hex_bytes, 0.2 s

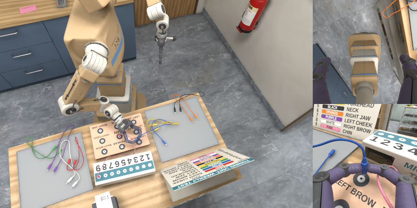R -62 1240 429, 69 30 -66, -69 0 -72, 6, tips 0 -12 130, 0 10 131. L 61 1044 932, 0 100 0, -1 0 -100, 126, tips 0 75 146, 0 -74 147. Base. Camera 1310, 3 88 48, 100 -3 0

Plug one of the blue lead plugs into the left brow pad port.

7AA7D084980C87482AFFF800800800800800800800800800800800800000800800800800800800800800800
